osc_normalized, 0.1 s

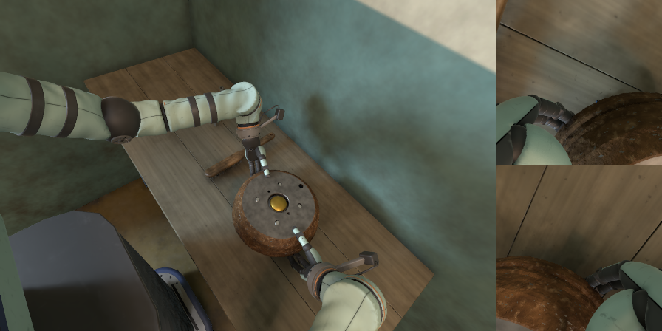R 465 -123 91, 28 93 -25, -8 -24 -97, 65, tips 12 5 105, 18 84 104, 3 81 105. L 517 46 90, -29 -93 -25, -6 -24 97, 63, tips 11 -5 105, 18 -80 105, 3 -80 105. Base. Camera 233 -165 632, 41 40 -82, 78 -61 10

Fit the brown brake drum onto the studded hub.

[-0.005, -0.001, -0.011, 0.000, 0.000, 0.000, -0.23, 0.001, 0.057, -0.011, 0.000, -0.030, -0.003, 0.001, -0.019, -0.002, -0.006, -0.001, -0.011, 0.000, 0.000, 0.000, -0.18, 0.000, 0.000, 0.000, 0.002, -0.011, 0.004, 0.001, -0.006, 0.005, 0.000, 0.000, 0.000]
